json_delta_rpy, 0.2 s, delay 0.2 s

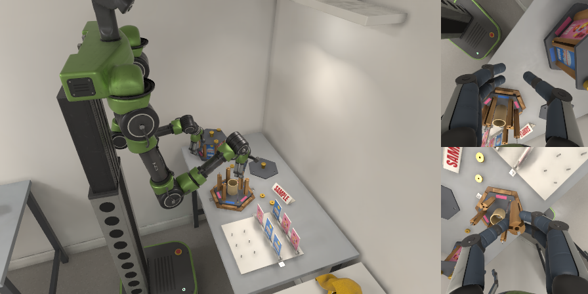R 499 -77 1111, 1 -1 -100, -65 -76 0, 14, tips 0 -15 144, 12 16 145, -12 17 146. L 346 267 1013, 0 1 -100, 76 65 0, 29, tips 0 24 145, 12 -23 147, -12 -23 147. Base. Camera 151 -1021 2020, 20 77 -60, 97 -24 1

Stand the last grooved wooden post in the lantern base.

{"right": {"position": {"x": 0.0, "y": 2.2, "z": -1.6}, "grip": 0.00}}
